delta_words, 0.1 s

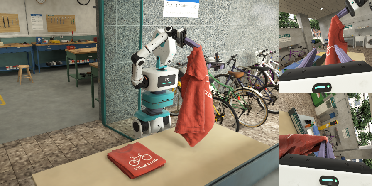R 385 184 1609, 65 34 -68, -16 -81 -56, 3. L 580 355 1820, -38 -5 -92, -93 0 38, 80. Base. Camera 1741, 1 30 95, 100 -2 0

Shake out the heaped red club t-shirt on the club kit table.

R up 5 away 3 tipnear 5 ccw 2 tipleft 6 close 2 L left 9 down 33 away 10 tipaway 5 cw 1 tipright 2 B500500500
